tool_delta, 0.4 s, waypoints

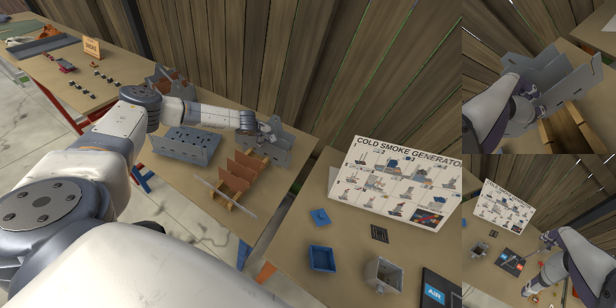R 563 209 -69, 0 100 0, 54 0 84, 96, tips 15 -12 123, 21 106 124, 4 106 125, -13 107 122, -28 104 102. L 134 610 567, 3 100 4, -65 5 -76, 0, tips 15 -40 124, 21 -53 125, 4 -53 125, -13 -51 122, -28 -51 110. Head 33 50. Camera 716, 0 77 64, 100 0 0

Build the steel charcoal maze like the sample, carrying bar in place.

R500499500500500500500 L500497445501500500500t502483493i499510496m501505498r501504498l500502500
